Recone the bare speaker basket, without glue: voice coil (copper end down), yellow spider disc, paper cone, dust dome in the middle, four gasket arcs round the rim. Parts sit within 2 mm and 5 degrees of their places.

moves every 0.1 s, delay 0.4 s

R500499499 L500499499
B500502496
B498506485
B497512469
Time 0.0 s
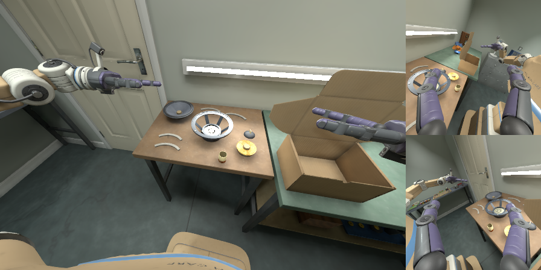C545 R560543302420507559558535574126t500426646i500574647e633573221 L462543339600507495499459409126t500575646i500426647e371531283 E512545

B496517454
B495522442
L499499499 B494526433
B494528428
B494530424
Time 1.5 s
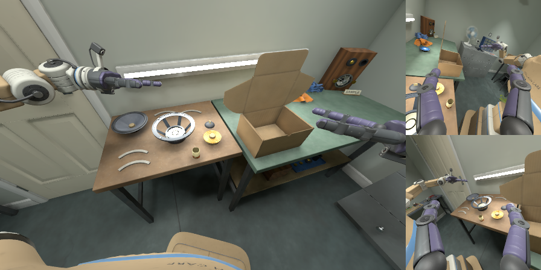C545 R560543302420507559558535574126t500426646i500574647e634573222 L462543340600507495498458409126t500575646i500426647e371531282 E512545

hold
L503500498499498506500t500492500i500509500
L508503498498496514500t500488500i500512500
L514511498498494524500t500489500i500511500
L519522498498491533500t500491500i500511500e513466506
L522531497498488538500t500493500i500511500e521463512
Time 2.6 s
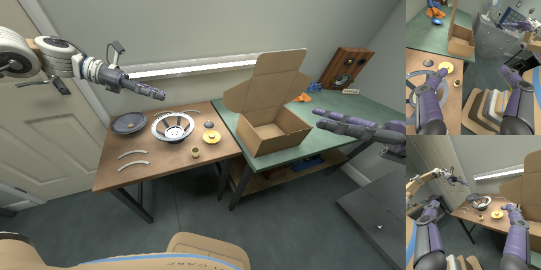C545 R560543302420507559558535574126t500426646i500574647e633573221 L469553339587549507529461413099t500559646i500443647e375518284 E512545

L526556499498484508500t500492500i500504500
L525557499499483508500t500492500e556510530
L522554499501483510500t500500499i500508499e564511526
L518549500503484512500t500489499i500525495e567517522
L512538501503488511500t500498500i500504500e552521516
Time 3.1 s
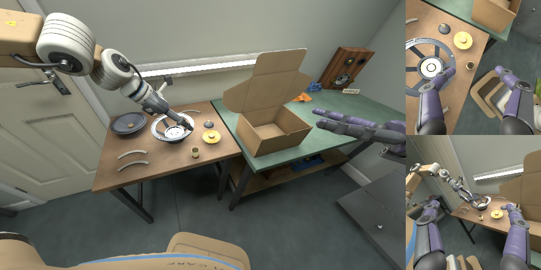C545 R560543302420507559558536574126t500426646i500574647e633572221 L482580340550583524566481427076t500550646i500457647e398505298 E512545

L506525501502492508500t500498500i500493501e535518509
L501512500e518510504
L499504499501498501500
hold
hold
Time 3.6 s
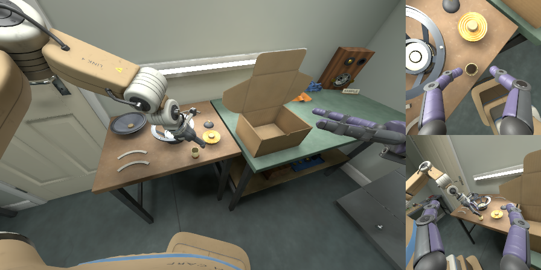C545 R560543302420507559558536574126t500426646i500574647e633573221 L491607341526589536585497448049t500539646i500474645e428512310 E512545

hold
L499499499
L498499498
hold
L498498499
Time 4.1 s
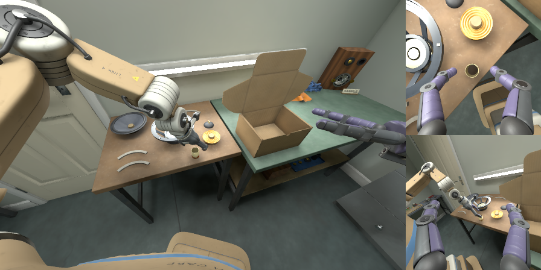C545 R560543302420507559558536574126t500426646i500574647e633573221 L492610341521590539587500451065t500541646i500460647e432515311 E512545

hold
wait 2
L498504499t500495500i500505500
L498509500
L497513500t500495500i500505500
L497515500t500495500i500505500
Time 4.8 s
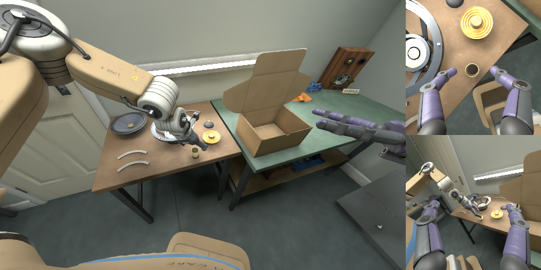C545 R560543302420507559558536574126t500426646i500574647e633573221 L491610341521590538587500451065t500541646i500460647e432514311 E512545

L498515500t500495500i500505500
L498513500t500495500i500505500
L498509499t500495500i500505500
L499507499t500495500i500506500
L500504499t500495500i500506500
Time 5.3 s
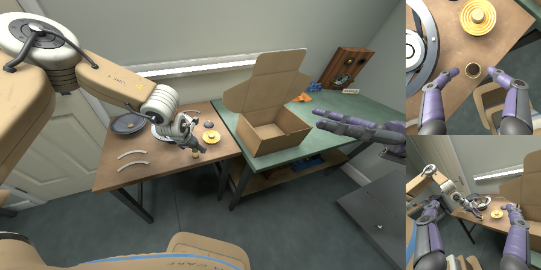C545 R560543302420507559558536574126t500426646i500574647e633573221 L491616341521590538587500451053t500534646i500465647e432518313 E512545

Lt500495500i500506500
L499499499t500495500i500506500
Lt500495500i500506500
Lt500499500i500502500
Lt500497499i500506498
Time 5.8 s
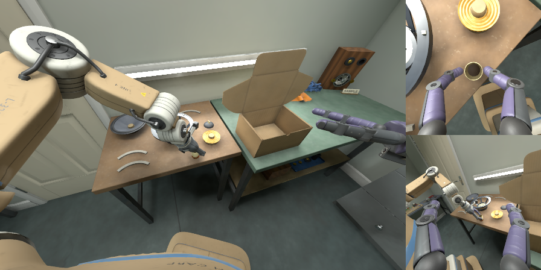C545 R560543302420507559558536574126t500426646i500574647e633573221 L491621341521590538587500451037t500527646i500473647e433522314 E512545

Li500507498
Lt500495499i500508498
Li500507498
hold
hold
L499490499
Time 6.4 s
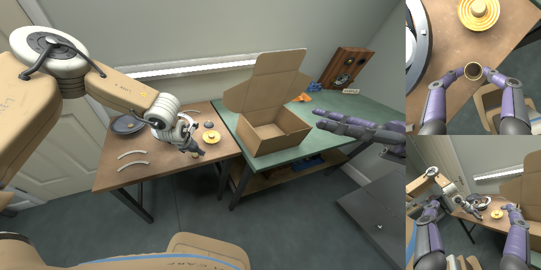C545 R560543302420507559558536574126t500426646i500574647e633573221 L491621341521590538587500451030t500524646i500477647e433522314 E512545

L498479500
L497465502500499500500
L493456505500498500500
L487451512500496500500
L480452520500494500500
L471464530499492500500e481483490
L465479537500491500500
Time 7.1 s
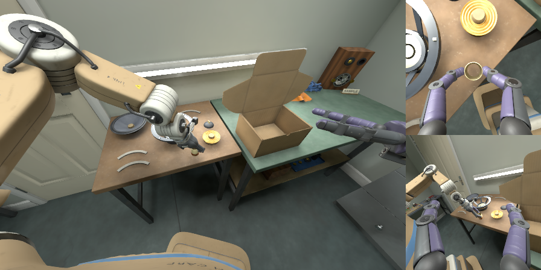C545 R560543302420507559558536574126t500426646i500574647e633573221 L490613342521590539587500451030t500524646i500477647e431517312 E512545

L461496541500490500500
L462510540500490500500
L467520535500491500500e490527510
L473524528501492500500e492534512
L482523517501494500500e494529509
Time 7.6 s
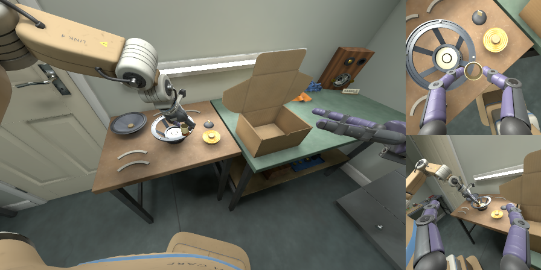C545 R560543302420507559558536574126t500426646i500574647e633573221 L479593354517590540592500461030t500524646i500477647e421506307 E512545

L491517507501497500500
L497509501
hold
hold
hold
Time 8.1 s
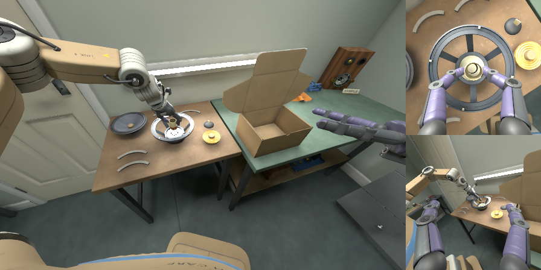C545 R560543302420507559558536574126t500426646i500574647e633572220 L464603371511590542597499476030t500524646i500477647e416518311 E512545

hold
hold
L500498499
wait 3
L499504499
L499510499
L499514499501500500500
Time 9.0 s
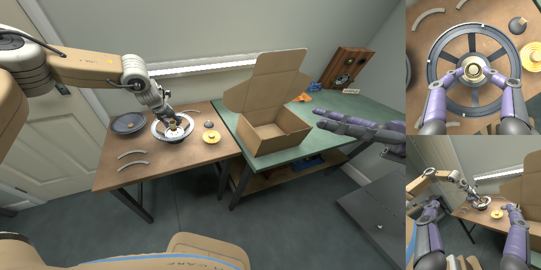C545 R560543302420507559558536574126t500426646i500574647e633572221 L463605371511590543597500476030t500524646i500477647e415520311 E512545

L499513499
L499513499
L499512499
L499511499
L499510499t500495498i500505499
L499508498
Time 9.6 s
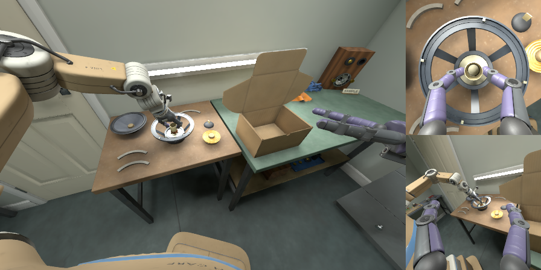C545 R560543302420507559558536574126t500426646i500574647e633572221 L463611371511590543597500476030t500524646i500477647e416523312 E512545

L499502499
hold
hold
Lt500498499i500504499
Lt500501500i500501500
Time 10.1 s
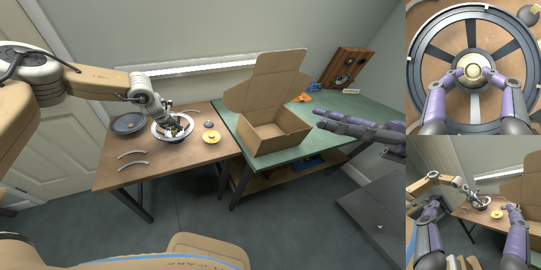C545 R560543302420507559558536574126t500426646i500574647e633572221 L463617371511590543597500476030t500523646i500477647e416527313 E512545

Lt500502500i500498500
Lt500504500i500495500
Lt500509500i500489500
Li500491499
Li500495499
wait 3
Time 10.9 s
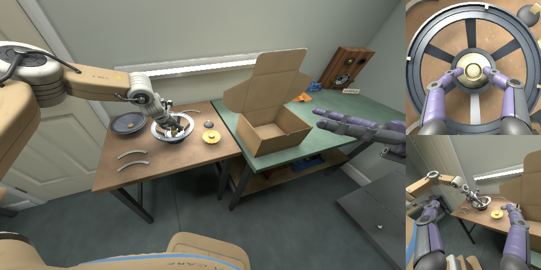C545 R560543302420507559558536574126t500426646i500574647e633572221 L463617371511590543597500476040t500528646i500472647e416527313 E512545

L499489499t500512500i500488500
L500477499t500524500i500476500
L507464499500501500500t500526500i500471500
L517458498499503500500t500520500
L534464497498506500500t500511500
L550474497498509500500
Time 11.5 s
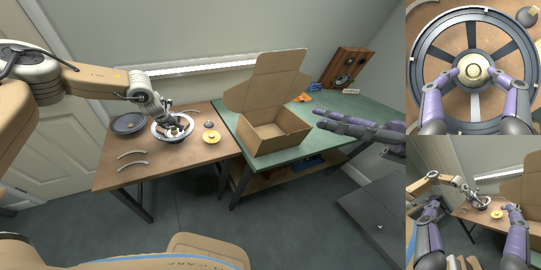C545 R560543302420507559558536574126t500426646i500574647e633572221 L463614371511589543597500476061t500539646i500462647e416526313 E512545

L560485496499510500500
L562493495500510500500
L561506495501510500500
L556517496502509500500
L544529497502507499500
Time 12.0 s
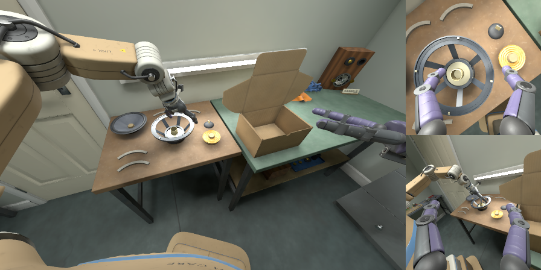C545 R560543302420507559558536574126t500426646i500574647e633572221 L479598371515590540594499467112t500565646i500437647e425517312 E512545

L530537497501505499500
L515533498501503499500
L505524499501502500500
L499512499
hold
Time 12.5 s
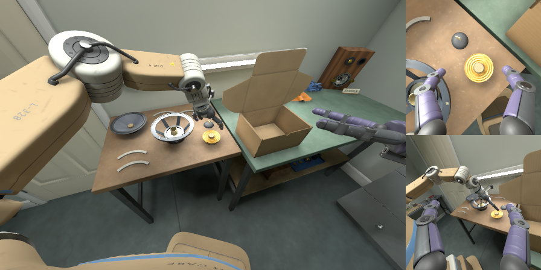C545 R560543302420507559558536574126t500426646i500574647e633572221 L508606369520590538588500453112t500565646i500437647e449523312 E512545

L498499499
L499499499
L499500499t500494500i500505500
L498505498
L497511498i500505500
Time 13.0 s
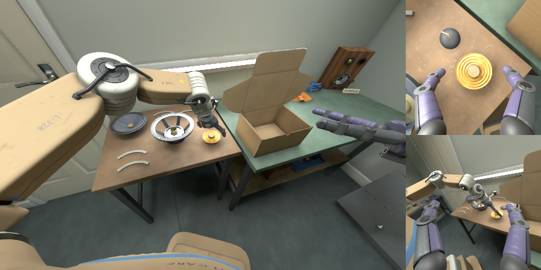C545 R560543302420507559558536574126t500426646i500574647e633572221 L510615369521590538587500451112t500565646i500437647e454531312 E512545

L497515498t500498500i500505500
L497515498i500505500
L497514498t500498500i500505500
L498510498t500497500i500505500
L499506498t500496500i500506500
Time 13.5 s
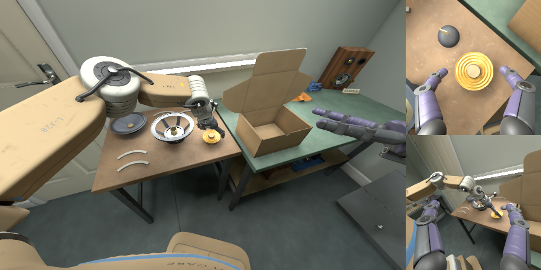C545 R560543302420507559558536574126t500426646i500574647e633572221 L510618369521590538587500451101t500559646i500441646e454533312 E512545

Li500506500
Lt500497500i500506500
Lt500499500i500503500
Lt500498500i500505500
Lt500496500i500507500
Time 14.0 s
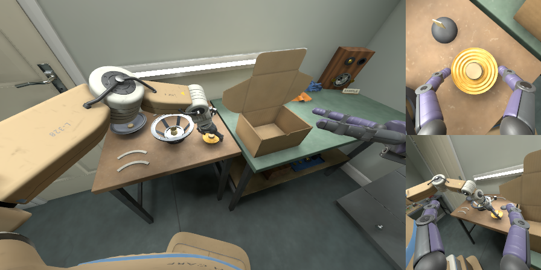C545 R560543302420507559558536574126t500426646i500574647e633572221 L510624368521590538587500451090t500556646i500449646e454537312 E512545

Lt500495500
Lt500495500
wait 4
L498498499
hold
hold
hold
L499492499
L498486499
L498479498
L497474496500499500500
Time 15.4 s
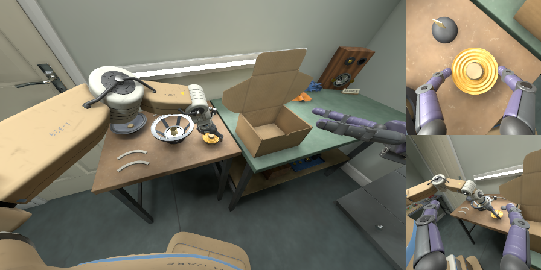C545 R560543302420507559558536574126t500426646i500574647e633572221 L510624368521590538587500451088t500555646i500451646e454537312 E512545

L491463495500498500500
L482454495500496500500
L467455497500494500500
L455462500499492500500
L445475503499491500500
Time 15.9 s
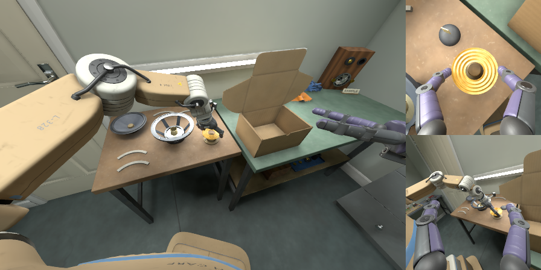C545 R560543302420507559558536574126t500426646i500574647e633572221 L509615367521590539587500452088t500555646i500451646e452532312 E512545

L440487505499491500500e457487498
L437501507500490500500
L442512507500491500500
L449524506500492500500
L461530504500493500500
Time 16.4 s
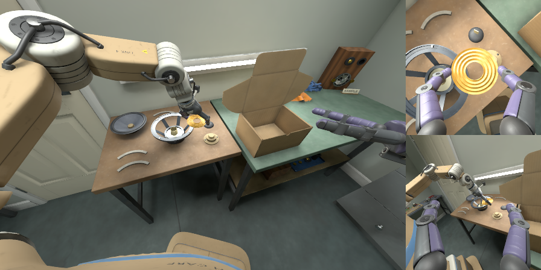C545 R560543302420507559558536574126t500426646i500574647e633572221 L489597368516590541593500463088t500555646i500451646e435517312 E512545

L476529502
L490521501500498500500
L497511499
hold
L499499499
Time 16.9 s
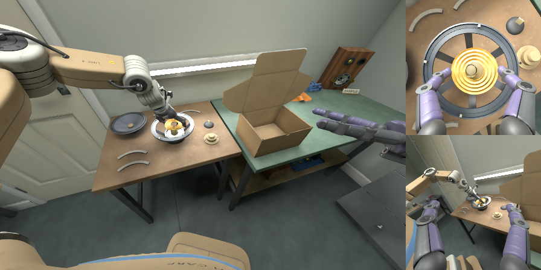C545 R560543302420507559558536574126t500426646i500574647e633572221 L464607371511590543597500477088t500555646i500451646e417521312 E512545

hold
hold
L500501499501500501500
L500503499502500501500
L500507498
L499509499
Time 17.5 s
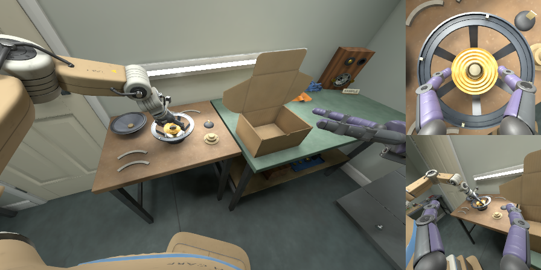C545 R560543302420507559558536574126t500426646i500574647e633572221 L462612372510590543597500477088t500555646i500451646e415524312 E512545

L499510499501500500500
L499509499
L499505499
hold
hold
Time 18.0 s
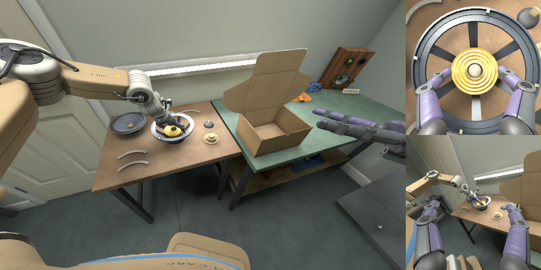C545 R560543302420507559558536574126t500426646i500574647e633572221 L462615372509589545597501477088t500555646i500451646e416526313 E512545

hold
Lt500498500i500503500
L499498499t500501500i500500501
Lt500502500i500498500
Lt500504500i500496500
Lt500508500i500490500
Lt500505500i500491500
Lt500501500i500494500
hold
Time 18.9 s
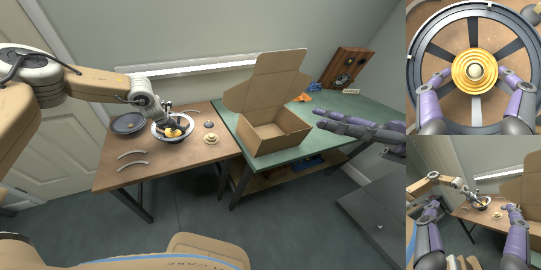C545 R560543302420507559558536574126t500426646i500574647e633572221 L462617372509589545597501477090t500556646i500449647e416528313 E512545

hold
Lt500499500
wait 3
L499489499t500494500i500506500
L499478499t500488500i500512500
L496464499500498498500i500512500
L491457498500496495500t500492500i500512500
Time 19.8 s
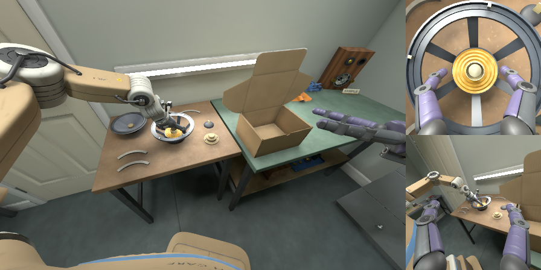C545 R560543302420507559558536574126t500426646i500574647e633572221 L462617372509589545597501477103t500560646i500441647e416528313 E512545

L473461497500491491500t500496500i500512500
L455471496499487487500t500496500i500512500
L443482496497483488500t500495500i500512500e453497477
L439491496495482492500t500492500i500512500
L440497496495481496500t500491500i500511500
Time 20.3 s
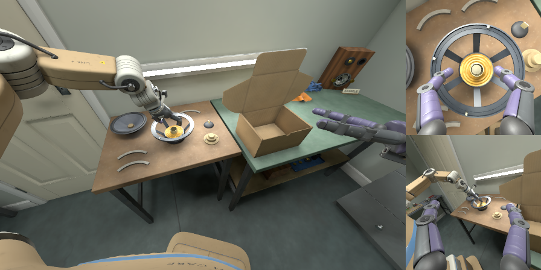C545 R560543302420507559558536574126t500426646i500574647e633573221 L460603371512588546598497481077t500548646i500454646e412521311 E512545

L441501496495481498500t500488500i500505500
L440504496497481495500t500488500i500504500
L441507495499483490500t500499500i500503500e465522474
L438511495502485481500t500499500i500507499
L439514494505488472500t500499500i500502500
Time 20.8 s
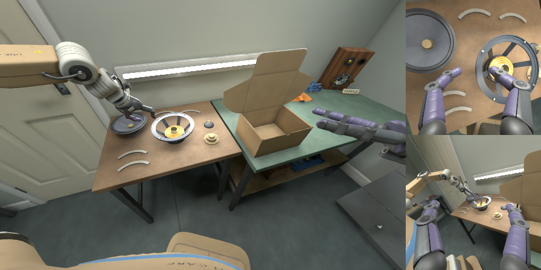C545 R560543302420507559558536574126t500426646i500574647e633573221 L430597370511589545597481513050t500538646i500471647e390520300 E512545

L442516495507490466500t500494499i500504499
L446518496507491463500t500495500i500498500
L453520497506493466500t500498500i500502500
L461521498504495472500t500499501i500497501
L472521496502496480500
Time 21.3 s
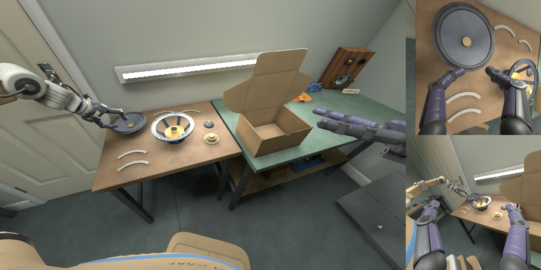C545 R560543302420507559558535574126t500426646i500574647e634572221 L400602368527582550579451537038t500531646i500476646e370532282 E512545

L486519496500498488500
L496511497
hold
L502499499501499499500
hold
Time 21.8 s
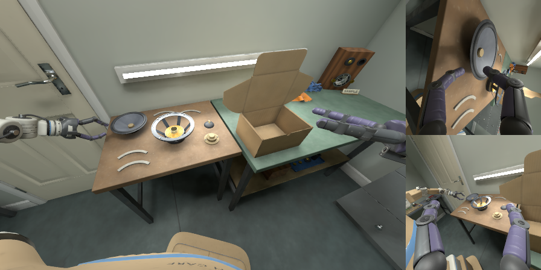C545 R560543302420507559558536574126t500426646i500574647e634572221 L380613367557558559542418540035t500527646i500475647e366544276 E512545

hold
hold
hold
hold
L503497500
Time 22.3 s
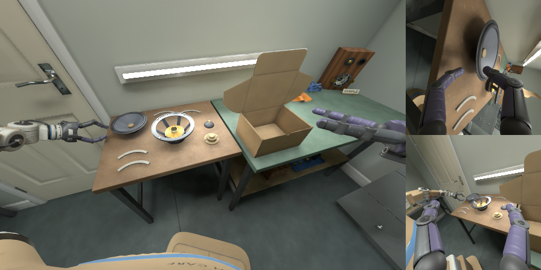C545 R560543302420507559558535574126t500426646i500574647e634572221 L379615367558556559539417540036t500527646i500474647e367548277 E512545

hold
L502498499
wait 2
L503500503t500494500i500506500
L506502508
L510503512t500494500
L511503513t500494500i500506500
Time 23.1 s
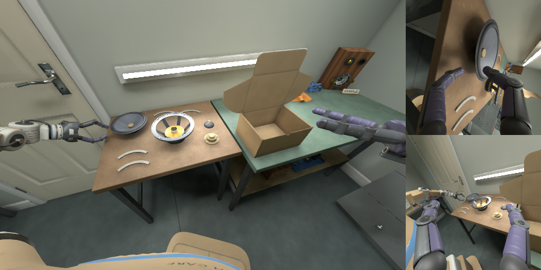C545 R560543302420507559558535574126t500426646i500574647e634572221 L380615367558556559539417540036t500527646i500474647e367548277 E512545

L511503512t500494500i500506500
L510503509t500494500i500506500
L508501508t500494500i500506500
L507500506t500494500i500506500
L505499503t500494500i500506500
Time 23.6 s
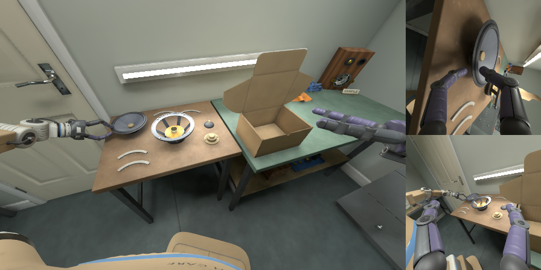C545 R560543302420507559558535574126t500426646i500574647e634572221 L384617372558556559539417540021t500518646i500481647e370550281 E512545

Lt500494500i500506500
Lt500495500i500506500
Lt500498499i500503499
Lt500495497i500508496
Lt500491495i500513493
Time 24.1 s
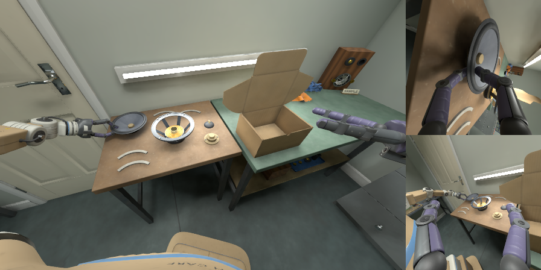C545 R560543302420507559558535574126t500426646i500574647e634572221 L387619376558556559539417540003t500509646i500490647e373552285 E512545

Lt500490495i500514493
hold
hold
hold
hold
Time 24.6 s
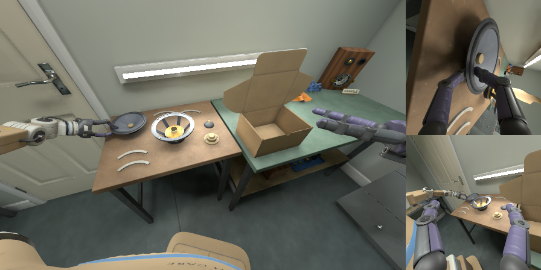C545 R560543302420507559558535574126t500426646i500574647e634572221 L387619376558556559539417540000t500506646i500493646e373552285 E512545

L500492499
L500485499
L500480498
L500478497
L504475498500502501500
L509473499500504501500
L521471498499506501500
L533470496499508501500
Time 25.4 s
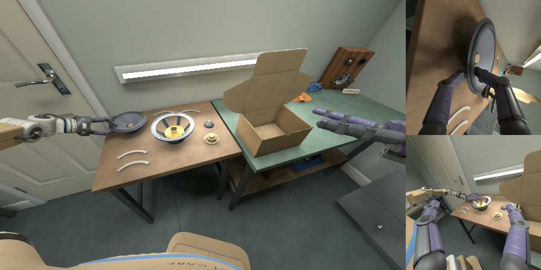C545 R560543302420507559558536574126t500426646i500574647e634572221 L387615376558556560539417540000t500506646i500493646e371549283 E512545

L541473495499510501500
L546476494499511501500
L547482494499511501500
L548484494499511501500
L549487494499511501500
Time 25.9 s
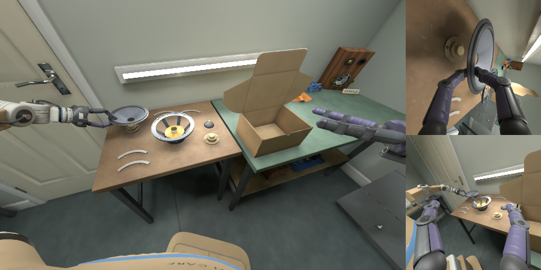C545 R560543302420507559558535574126t500426646i500574647e634572221 L395602375561557555543418538000t500506646i500493646e370541281 E512545

L548491493499511501500
L550494493499511501500
L550498493499511501500
L547505493500511501500
L542511492500510501500
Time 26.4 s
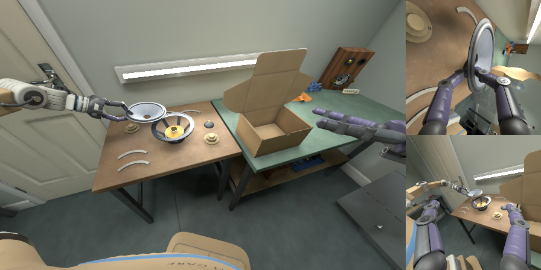C545 R560543302420507559558536574126t500426646i500574647e634572221 L419593372569559541551419530000t500506646i500493646e372535285 E512545

L528514493500508501500
L515514495500505500500
L505509497
hold
hold
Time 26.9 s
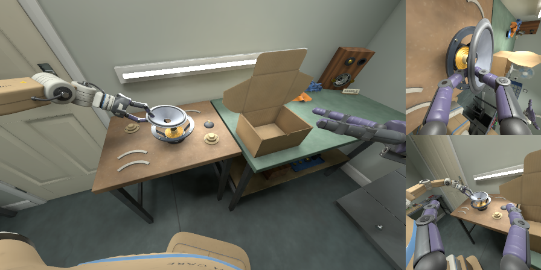C545 R560543302420507559558536574126t500426646i500574647e633572221 L444595369575561526558421520000t500506646i500493646e379534294 E512545

hold
hold
hold
L499499498
hold
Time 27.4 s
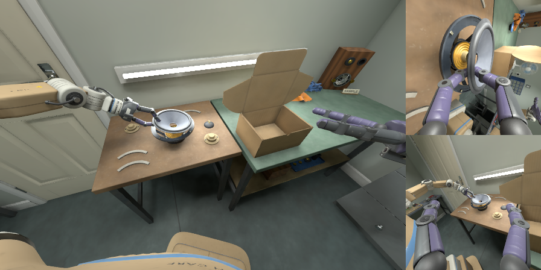C545 R560543302420507559558535574126t500426646i500574647e633572221 L448599367576561523559421518000t500506646i500493646e381536296 E512545

hold
hold
L500502500500501500500
L501506500
L501508500501501499500
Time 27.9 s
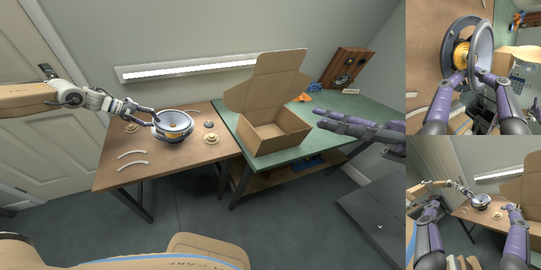C545 R560543302420507559558536574126t500426646i500574647e633572221 L447599367576561523559421518000t500506646i500493646e381536296 E512545

L501506499
L500504499500500501500
L500502499499500504500
L500501499498500506500
L500501499498500508500
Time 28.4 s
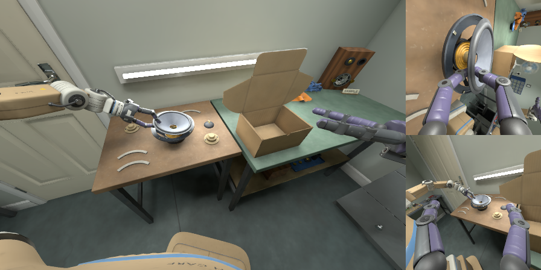C545 R560543302420507559558536574126t500426646i500574647e633572221 L448601368576561522559421517000t500506646i500493646e382537297 E512545

L500501499497500509500
L500501499497500508500
L500500499498500506500
L500500498499500505500
hold
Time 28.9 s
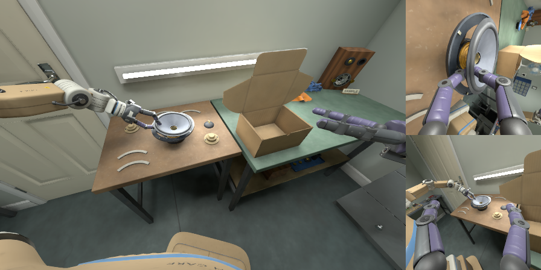C545 R560543302420507559558535574126t500426646i500574647e633572221 L447604368572567521564426518000t500506646i500493646e384536298 E512545

L500498499
hold
hold
Lt500493497i500510495
Lt500498499i500504499
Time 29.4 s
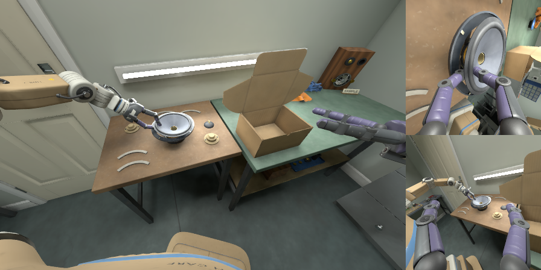C545 R560543302420507559558535574126t500426646i500574647e633572221 L447605367564574519571433521000t500506645i500493646e387532300 E512545

L500498499t500501500i500499500
Lt500503500i500497500
Lt500505500i500495500
Lt500509500i500492499
Lt500507500i500494500
hold
L499499498i500496501
L495498497i500496501
L491497496i500495501
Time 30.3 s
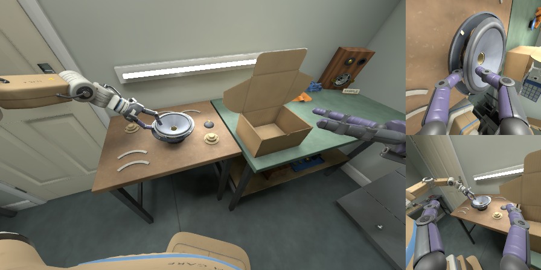C545 R560543302420507559558535574126t500426646i500574647e633572221 L447604367564574519571433520009t500514646i500488646e387532301 E512545

L489497496i500494501
L489497496
L490497496i500495501
L491497496i500496501
L491497496
